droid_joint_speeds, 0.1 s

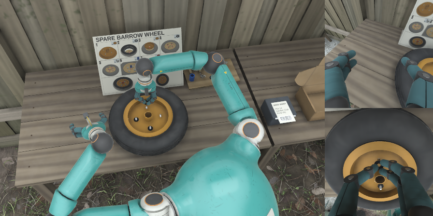R joints 130 49 -73 89 -74 98 10, 521 -51 118, 0 1 -100, -50 -87 0, 2, tips 0 -10 146, 12 11 146, -12 7 146. L joints 87 87 -23 134 -115 84 -30, 543 229 199, 81 -11 -58, -14 -99 -1, 105, tips 0 62 145, 12 -60 147, -12 -60 147. Torso joints 345. Base. Camera -115 395 1246, 42 -36 -84, -64 -77 1

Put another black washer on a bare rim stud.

[0.00, 0.00, 0.00, 0.00, 0.00, 0.00, 0.00, 1.00, 0.000, 0.000, 0.000, 0.000, 0.000, 0.000, 0.000, 0.000, 0.000, 0.00, 0.00, 0.00, 0.00, 0.00, 0.00, 0.00, 0.17, 0.000, 0.000, 0.000, 0.000, 0.000, 0.000, 0.000, 0.000, 0.000, 0.000, 0.000, 0.000, 0.00]
